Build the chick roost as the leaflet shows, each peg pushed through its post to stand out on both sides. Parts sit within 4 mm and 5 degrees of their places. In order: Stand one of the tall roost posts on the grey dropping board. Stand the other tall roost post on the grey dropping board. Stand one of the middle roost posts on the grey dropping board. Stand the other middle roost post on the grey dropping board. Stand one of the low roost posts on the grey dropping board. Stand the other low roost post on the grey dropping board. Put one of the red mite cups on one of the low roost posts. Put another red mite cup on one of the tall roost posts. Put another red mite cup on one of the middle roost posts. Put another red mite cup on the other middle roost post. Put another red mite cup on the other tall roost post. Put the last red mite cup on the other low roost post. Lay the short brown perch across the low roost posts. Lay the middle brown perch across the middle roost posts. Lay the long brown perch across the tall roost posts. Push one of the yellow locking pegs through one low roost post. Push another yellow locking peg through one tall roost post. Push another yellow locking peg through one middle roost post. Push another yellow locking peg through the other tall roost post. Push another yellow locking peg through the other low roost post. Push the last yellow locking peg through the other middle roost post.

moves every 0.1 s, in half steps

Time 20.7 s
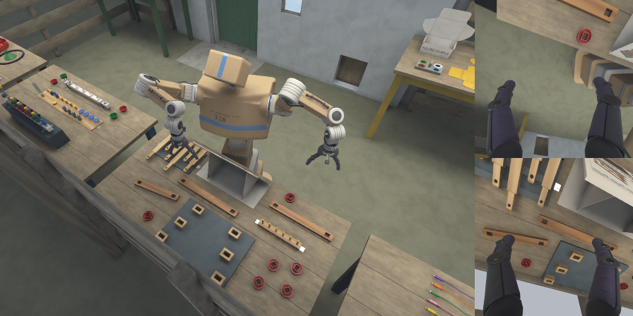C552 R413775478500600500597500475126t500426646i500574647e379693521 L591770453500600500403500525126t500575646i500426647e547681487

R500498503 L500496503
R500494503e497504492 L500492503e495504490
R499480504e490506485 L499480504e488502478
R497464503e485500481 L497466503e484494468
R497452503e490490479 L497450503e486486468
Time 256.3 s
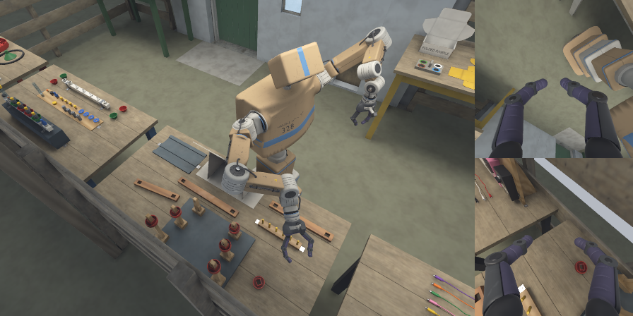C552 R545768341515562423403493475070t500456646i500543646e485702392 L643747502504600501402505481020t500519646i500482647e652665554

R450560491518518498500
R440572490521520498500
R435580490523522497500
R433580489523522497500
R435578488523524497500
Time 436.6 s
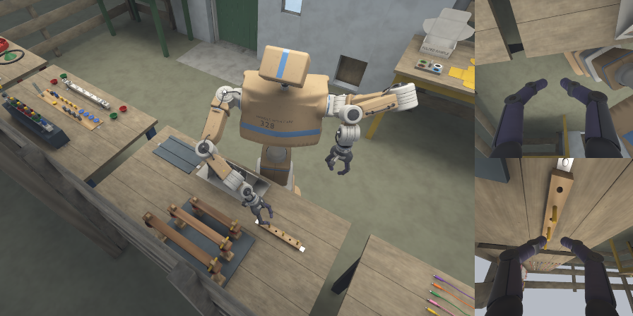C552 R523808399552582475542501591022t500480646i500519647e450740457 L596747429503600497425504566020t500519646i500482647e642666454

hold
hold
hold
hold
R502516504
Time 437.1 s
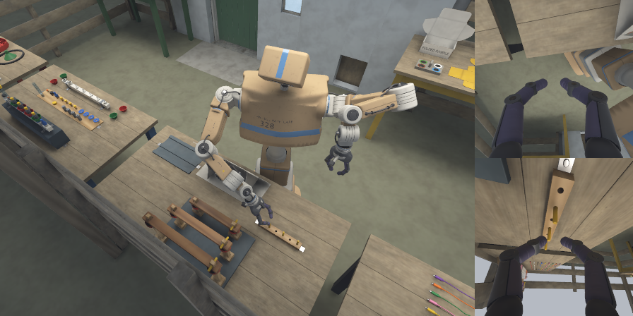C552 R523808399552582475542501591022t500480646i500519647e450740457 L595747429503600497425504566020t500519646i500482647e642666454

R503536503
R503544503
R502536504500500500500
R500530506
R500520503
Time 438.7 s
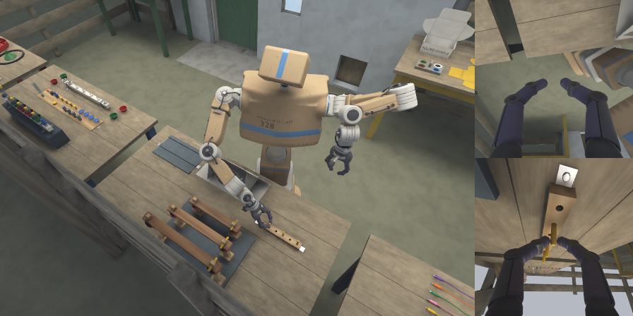C552 R523820399552582475542500591009t500486646i500512647e454746458 L595747429503600497425504566020t500519646i500482647e642666454

Rt500504500i500495500
Rt500502499i500496498
Rt500505498i500491496
Rt500507497i500488494
Ri500489495
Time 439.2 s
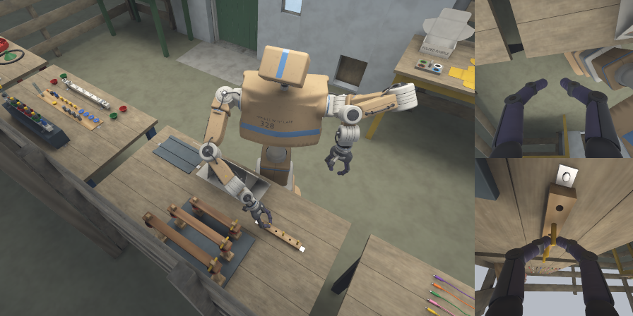C552 R523820399552582475542500591006t500488646i500510646e454746458 L595747429503600497425504566020t500519646i500482647e642666454

R499492501t500508497i500489495
R499486501
R500478503
R499474504
R499466504
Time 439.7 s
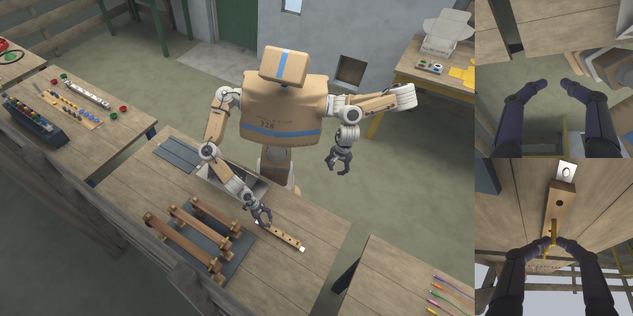C552 R523816399552582475542501591005t500488646i500510646e453744458 L595747429503600497425504566020t500519646i500482647e642666454

R499462501
R499474501
hold
hold
R499496501
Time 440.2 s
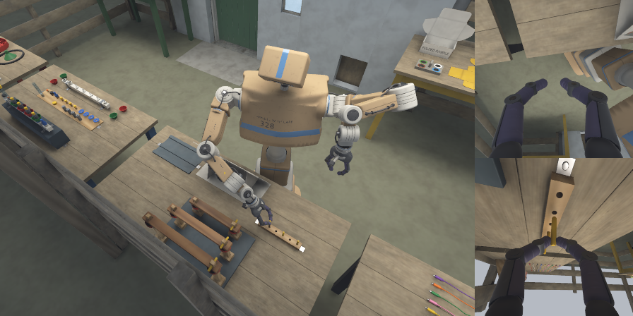C552 R523812399552582475542500591005t500488646i500510646e452742457 L595747429503600497425504566020t500519646i500482647e642666454

R497492503
R487474507499496507500
R475454515498490517500
R462436519495484526500
R450426521494482533500
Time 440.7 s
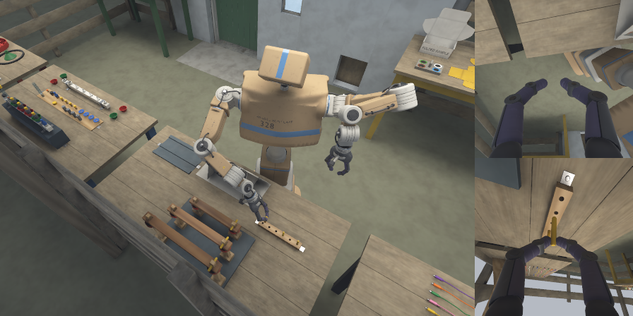C552 R517802402543587477535508593005t500488646i500510646e449736455 L595747429503600497425504566020t500519646i500482647e642666454

R441422519492480534500
R438424519494478536500e491412489
R435430519494478536500e495402490
R434432517494478536500e497392497 Le496500496
R430434516494478536500e497390506
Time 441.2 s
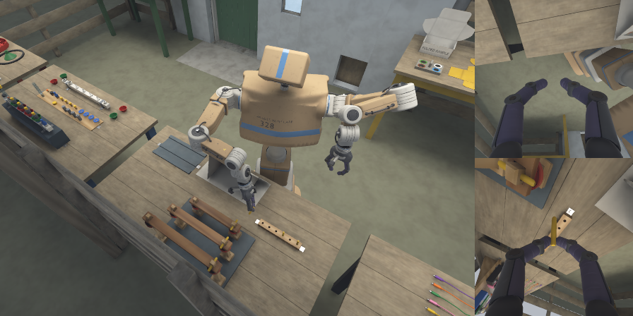C552 R501785406519595476512522597005t500488646i500510646e446714454 L595747429503600497425504566020t500519646i500482647e642666454

R427440516494478536500e502394513
R424446513494478536500e505400518
R424452510495478534500e503414523
R420454509494478533500e503424525
R417458509494478533500e496440527
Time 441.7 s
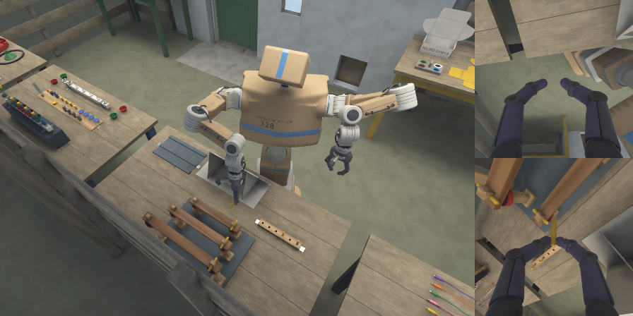C552 R481772408495596472486527595005t500488646i500510646e445689459 L595747429503600497425504566020t500519646i500482647e642666454

R412462508492478534500
R411468507492478534500
R411472504492478534500
R410476502492478531500
R402480501491476533500
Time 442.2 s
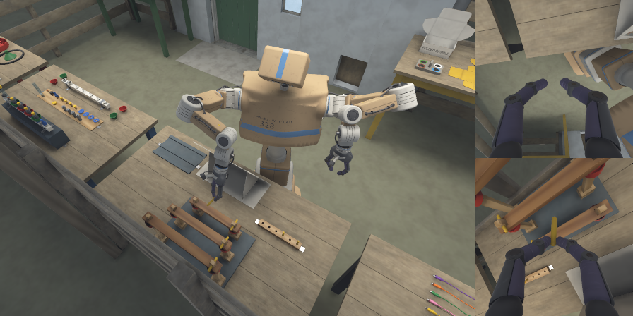C552 R457765409475589463460525588005t500488646i500510646e439682466 L595747429503600497425504566020t500519646i500482647e642666454

R400484501491476533500
R397488501491476533500
R398490500491476533500e456504532
R397494498491476533500e447516535
R395496497491476533500
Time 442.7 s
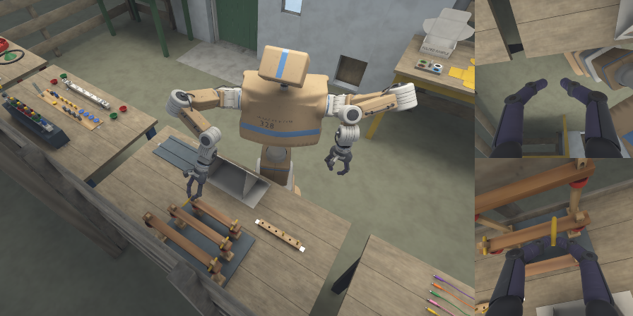C552 R430763408461577450436516575005t500488646i500510646e427683475 L595747429503600497425504566020t500519646i500482647e642666454

R392500497490478531500e432544548
R392500497490476531500e422564561
R392502497490476531500e417586576
R394506496490476531500e426586587
R416512492491484524500e452572565
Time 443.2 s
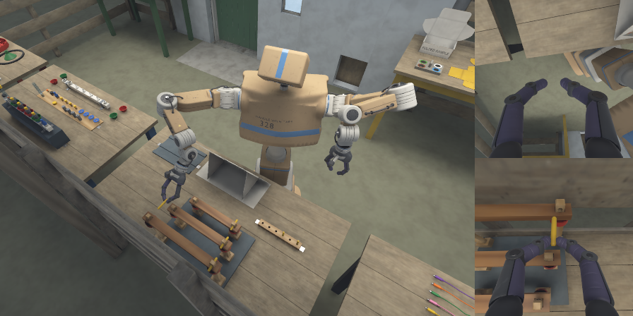C552 R402764406454561436419502559005t500488646i500510646e408699493 L595747429503600497425504566020t500519646i500482647e642666454

R449518490495490514500i500490496e475550535
R477518489496494507500
R494512492
R501506499
hold
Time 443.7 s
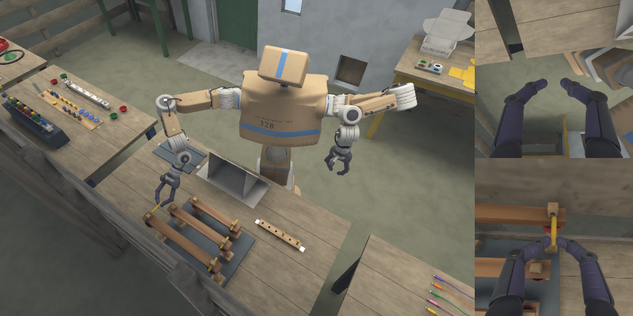C552 R397768404453557433418499557005t500488646i500510646e404706498 L595747429503600497425504566020t500519646i500482647e642666454

hold
hold
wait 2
R504494501
R507494501
hold
